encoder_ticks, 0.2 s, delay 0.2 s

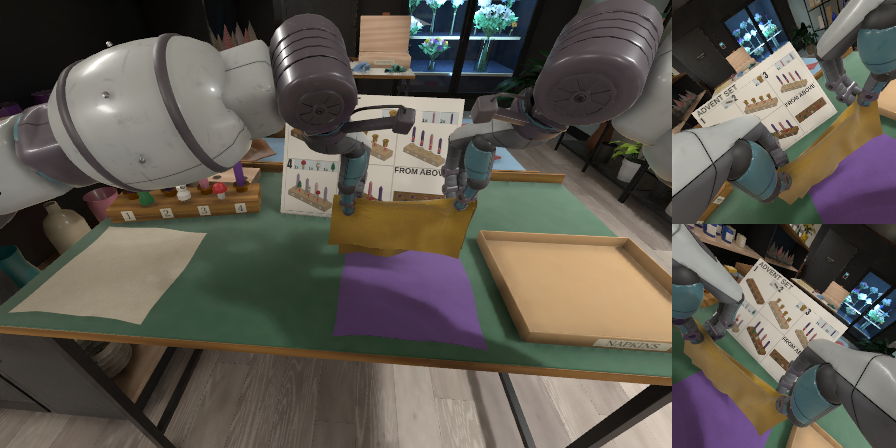R joints 122 57 -71 122 66 -83 54, 708 -176 174, 0 0 -100, 98 18 0, 0, tips 22 52 151, 31 68 153, 6 66 153. L joints 123 37 -74 119 61 -91 68, 703 13 159, -2 0 -100, -98 17 2, 0, tips 21 -52 151, 29 -70 154, 7 -67 152. Torso joints 282. Base. Head 4 37. Camera 264 6 445, 80 6 -60, 7 -100 0
3435,2692,1244,3436,2804,1109,2658,0,22,52,151,31,68,153,6,66,153,3444,2469,1208,3400,2737,1014,2817,0,21,-52,151,29,-70,154,7,-67,152,282,0,0,2048,2093,2469

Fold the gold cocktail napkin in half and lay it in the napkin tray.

3424,2761,1254,3414,2832,1151,2578,0,25,71,143,30,54,148,7,60,150,3452,2382,1191,3350,2716,1000,2850,0,24,-70,144,29,-55,148,6,-63,151,283,0,0,2048,2094,2469
